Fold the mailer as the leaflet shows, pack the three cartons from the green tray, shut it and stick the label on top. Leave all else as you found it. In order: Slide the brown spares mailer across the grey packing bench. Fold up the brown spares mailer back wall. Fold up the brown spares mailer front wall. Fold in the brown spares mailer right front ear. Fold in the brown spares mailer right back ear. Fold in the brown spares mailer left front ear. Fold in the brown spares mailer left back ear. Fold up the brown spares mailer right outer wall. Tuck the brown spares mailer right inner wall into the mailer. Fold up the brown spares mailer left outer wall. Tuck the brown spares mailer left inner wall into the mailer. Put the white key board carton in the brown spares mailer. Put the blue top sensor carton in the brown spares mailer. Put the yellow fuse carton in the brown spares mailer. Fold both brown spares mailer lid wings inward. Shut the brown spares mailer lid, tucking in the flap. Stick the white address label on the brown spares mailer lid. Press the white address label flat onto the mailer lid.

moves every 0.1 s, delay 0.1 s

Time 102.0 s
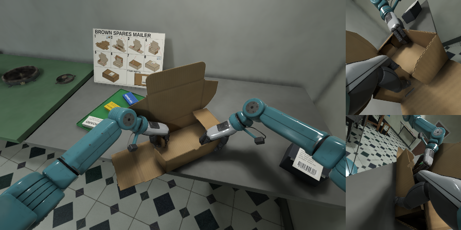C544 R538641348491600499400491499017t522533624i521563626m504567626e594579290 L487642353503600506409505459000t518461624i521445625m505450623e426596283 E500545

R505505503501500505500t493503500i500493499
Rt493503500i500491499
Rt492503500i500490499
Rt492504500i500489499
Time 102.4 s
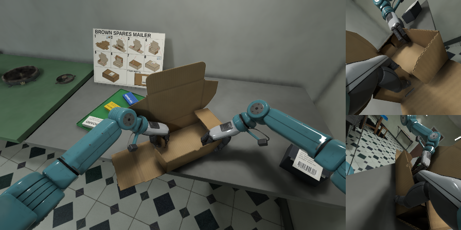C544 R539641348486599500401486499014t523535625i521561627m504567626e595580289 L487642353503600506409505459000t518461624i521445626m505450623e426596283 E500545

Ri500489498
R503505503t492506500
hold
R502505503500499500500t492507499
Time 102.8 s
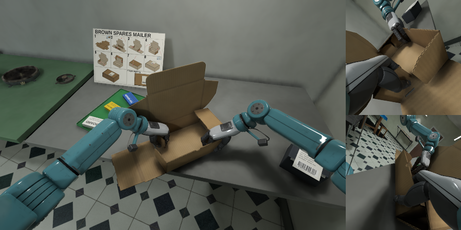C544 R539641348486599500401486500014t523535626i521561628m504567626e595580289 L487642353503600506409505459000t518461624i521445626m505450623e426596283 E500545

Rt493512496i499483495m500496499
Rt495527489i498473490m500490497
R501504499500502500500t497538480i497466484m501487495e506498498
R499500492500505500500t496533485i498470487m501492497
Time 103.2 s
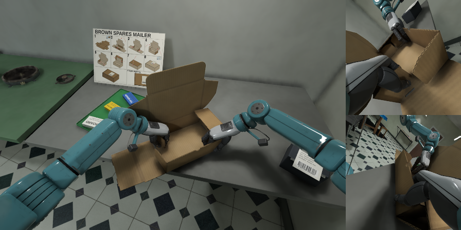C544 R539641348486599500401486500007t524538625i521559628m504560624e595580289 L487642353503600506409505459000t518461624i521445626m505450623e426596283 E500545

R497499485500508500500t495528487i498473488m500498499
R495499480500509500500t495525489i498475490m500502501
R494499479500510500500t495524490i499476491
R493500480499510500500t495523490i498477491m500502501
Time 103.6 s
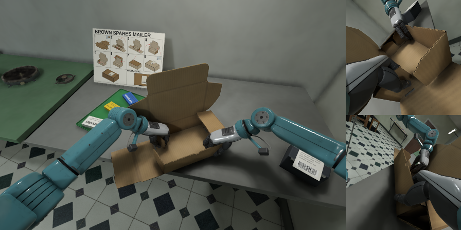C544 R538641342487599502402486513004t524538625i522559628m505556622e603579284 L487642353503600505409505460000t519461624i521446625m505450623e425596283 E500545

R492500480499509501500t494523491i497477491m500502501
R491500480500509501500t494522491i497476491
R491500480499509500500i494479492
R491500479498509500500i493480492
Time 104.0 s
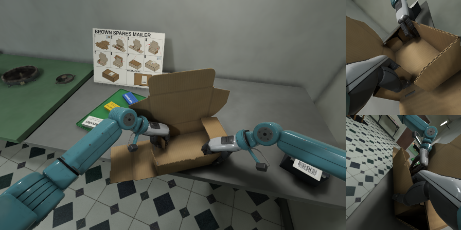C544 R536641335487599505405486529006t526537625i525557628m505558623e610579277 L488642352503600505409505460000t519461624i521445625m505450623e426596283 E500545

R489500481499509501500t493522492i496478492
R488500482500510501500
R490499486499507500500t495521492
R493499492499503500500i498479492
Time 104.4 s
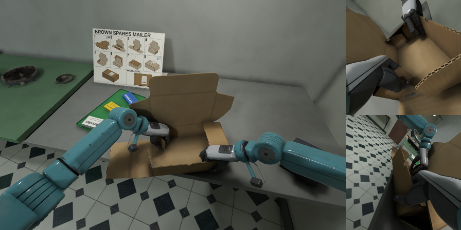C544 R532641327488599506411486544006t523537625i522557627m505558623e614579272 L488642352503600505409505460000t519460624i521445625m505450623e425596283 E500545

hold
hold
Ri493481493m500501500 L498513500
R500501501500500500500
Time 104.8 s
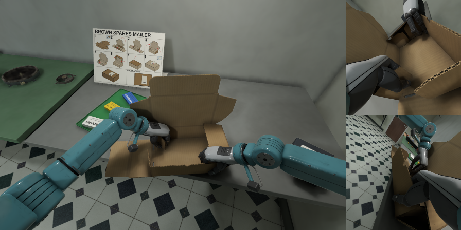C544 R531641327488599507412486546007t526535625i525555627m505559623e614579271 L488642352503600505409505460000t519460624i522445625m505450623e426596283 E500545

hold
hold
hold
R500501501500500500500
